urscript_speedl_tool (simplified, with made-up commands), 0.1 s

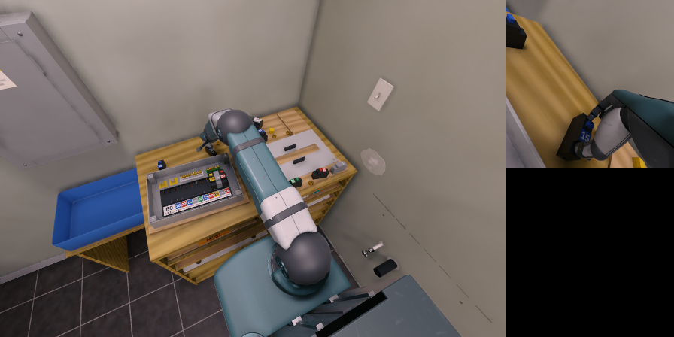R -233 812 731, 7 100 5, -56 -1 83, 26, tips 11 17 124, 16 73 125, 6 44 63. Base. Head -24 54. Camera 870, 0 81 59, 100 0 0

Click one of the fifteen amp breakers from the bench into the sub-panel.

speedl(in_tool([-0.006, -0.005, -0.001, -0.06, 0.73, 1.02]), a=5)
rq_move(225)
set_thumb([0.000, 0.000, 0.000])
set_index([0.000, 0.000, 0.000])
set_middle([0.000, 0.000, 0.000])
set_base([0.000, 0.000, 0.00])
set_head([0.00, 0.00])
